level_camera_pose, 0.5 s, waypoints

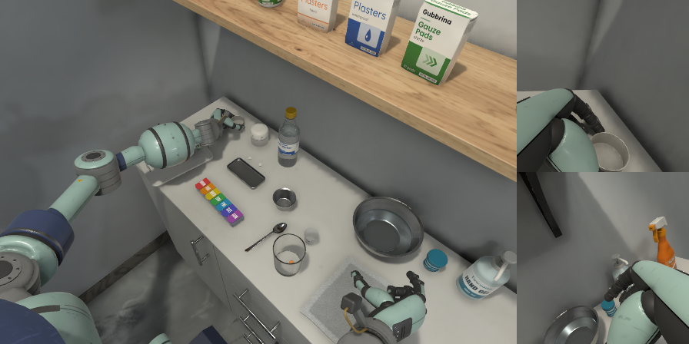R 215 589 228, 1 58 82, 100 0 -1, 57, tips 15 -3 124, 15 96 125, 6 43 74, -10 40 66. L -97 809 884, 64 65 41, 53 0 -85, 34, tips 18 -15 124, 17 -84 126, 6 -44 64, -10 -43 57. Camera 1647, -2 78 63, 100 2 0
R554647307501558582600500499057t500500500i500500500m500500500r500500500 L476702471564565541553500415034t500500500i500500500m500500500r500500500

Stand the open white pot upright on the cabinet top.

Rt500501500m500500499r500501500 L476702471565565540553500415062t497520500i498481499m500501510r500502509
